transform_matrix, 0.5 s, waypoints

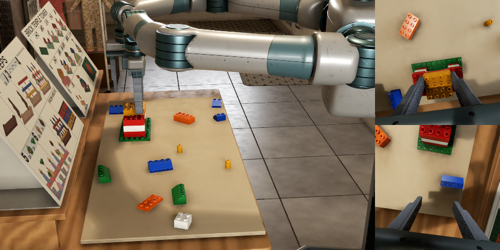R 761 -234 83, 0 0 -100, 98 21 0, 75. L 675 -41 97, 1 0 -100, -19 98 0, 62. Base. Camera 289 1445 711, 14 -90 -41, -99 -15 -2
right matrix: -0.212 0.977 0.000 0.761 0.977 0.212 0.002 -0.234 0.003 0.000 -1.000 0.083; gripper: 0.075
left matrix: -0.981 -0.195 0.010 0.675 -0.195 0.981 -0.001 -0.041 -0.009 -0.003 -1.000 0.097; gripper: 0.062
base: 0.000 0.000 0.000

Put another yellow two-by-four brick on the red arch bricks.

right matrix: -0.211 0.977 -0.003 0.763 0.977 0.211 0.003 -0.235 0.003 -0.002 -1.000 0.082
left matrix: -0.981 -0.194 -0.004 0.675 -0.194 0.981 -0.002 -0.041 0.004 -0.002 -1.000 0.089; gripper: 0.047
